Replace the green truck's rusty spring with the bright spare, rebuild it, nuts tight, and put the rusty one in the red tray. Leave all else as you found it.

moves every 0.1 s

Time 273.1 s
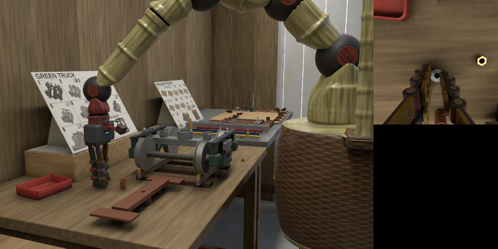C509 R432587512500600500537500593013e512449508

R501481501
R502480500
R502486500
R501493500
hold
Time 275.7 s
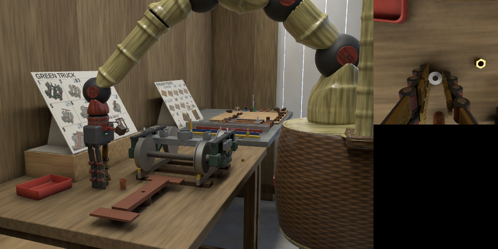C509 R432589513500600500537500593019e512450508

R502498500500500500490
R502497500
R501492500
R501486501
R501481501
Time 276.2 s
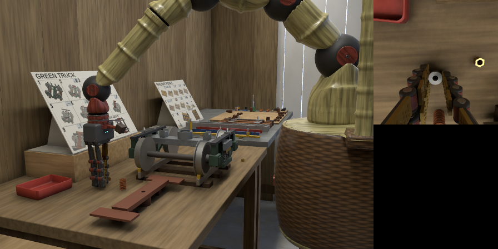C509 R432586512500600500537500593019e513448508

R502480501
R502486500
hold
R501499500
hold
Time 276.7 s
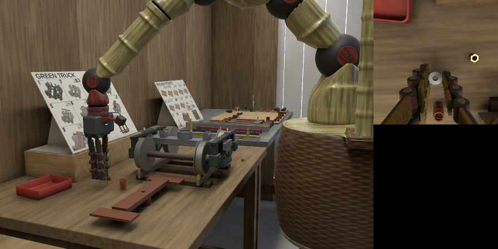C509 R432582512500600500537499593019e514445508

R501498501
R502489502
R503474502
R506456506
R511443513
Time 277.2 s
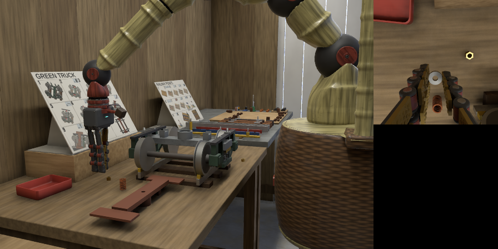C509 R433573513500600501537500593019e518439509

R518439523
R524442532
R531452541
R535462547
R538474552
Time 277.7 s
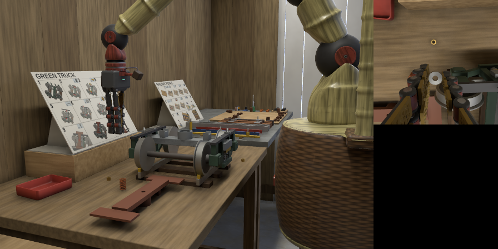C509 R445547530499600500537500593019e533420516

R540485554500500499500
R537496549
R530504539
R519507525
R509504511
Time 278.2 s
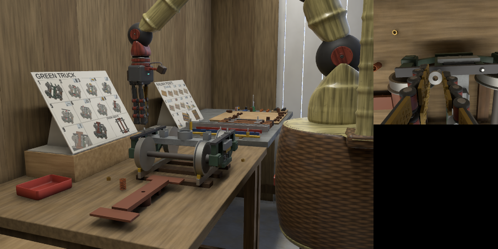C509 R460546551500600500537501593019e543415525

hold
hold
hold
hold
hold
